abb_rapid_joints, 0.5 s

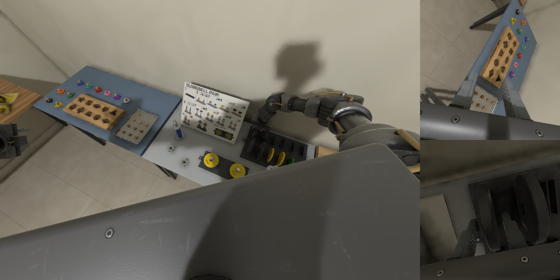R joints 53 44 -88 69 -51 -24 -35, 524 -437 89, 16 -12 -98, -61 -79 0, 38. L joints 81 83 -94 106 -41 -34 1, 538 609 393, 65 28 -71, 76 -25 60, 40. Torso joints 929. Base. Head -14 62. Camera 112 -15 860, 46 -11 -88, -24 -97 0
T_ROB_R: MoveAbsJ [53.5,44.3,-88.1,68.9,-51.0,-24.3,-34.8], vmax, fine, tool0;
T_ROB_R: g_MoveTo 38.4;
T_ROB_L: MoveAbsJ [80.7,83.5,-93.8,106.0,-41.2,-34.1,0.7], vmax, fine, tool0;
T_ROB_L: g_MoveTo 40.0;
Set_torso [929.0];
Set_base [0.0,0.0,0.0];
Set_head [-13.8,61.9];

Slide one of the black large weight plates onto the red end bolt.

T_ROB_R: MoveAbsJ [54.0,44.8,-87.9,70.1,-52.0,-24.6,-34.1], vmax, fine, tool0;
T_ROB_R: g_MoveTo 0.4;
T_ROB_L: MoveAbsJ [80.6,83.5,-93.8,106.0,-41.1,-34.1,0.7], vmax, fine, tool0;
Set_base [0.2,0.0,0.0];
